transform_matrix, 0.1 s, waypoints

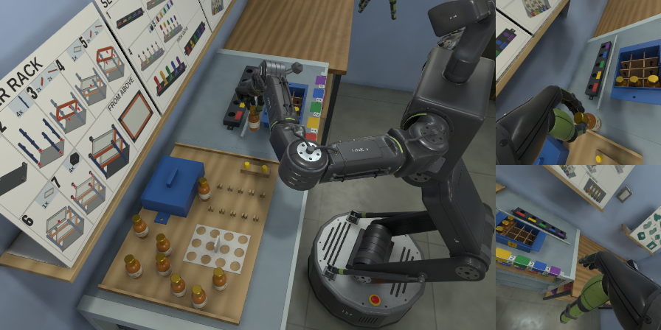R 314 -373 1167, 0 0 -100, 100 0 0, 96, tips 15 -12 123, 21 106 124, 4 106 125, -13 107 122, -28 104 102. L 526 157 1030, 0 0 -100, -87 50 0, 18, tips 15 -30 124, 23 -62 125, 6 -64 125, -10 -43 56, -22 -42 51. Base. Camera 112 956 1778, 32 -58 -75, -88 -48 0
right matrix: 0.000 1.000 -0.001 0.314 1.000 0.000 0.000 -0.373 0.000 -0.001 -1.000 1.167; gripper: 0.096; thumb: 0.015 -0.012 0.123; index: 0.021 0.106 0.124; middle: 0.004 0.106 0.125; ring: -0.013 0.107 0.122; little: -0.028 0.104 0.102
left matrix: -0.499 -0.867 -0.001 0.526 -0.867 0.499 -0.003 0.157 0.004 0.000 -1.000 1.030; gripper: 0.018; thumb: 0.015 -0.030 0.124; index: 0.023 -0.062 0.125; middle: 0.006 -0.064 0.125; ring: -0.010 -0.043 0.056; little: -0.022 -0.042 0.051
base: 0.000 0.000 0.000

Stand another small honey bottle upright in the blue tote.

right matrix: 0.000 1.000 0.000 0.314 1.000 0.000 0.001 -0.373 0.001 0.000 -1.000 1.167
left matrix: -0.500 -0.866 -0.001 0.502 -0.866 0.500 -0.013 0.058 0.012 -0.006 -1.000 1.030; gripper: 0.003; thumb: 0.015 -0.038 0.122; index: 0.023 -0.059 0.124; middle: 0.006 -0.058 0.123; ring: -0.011 -0.043 0.055; little: -0.021 -0.041 0.052
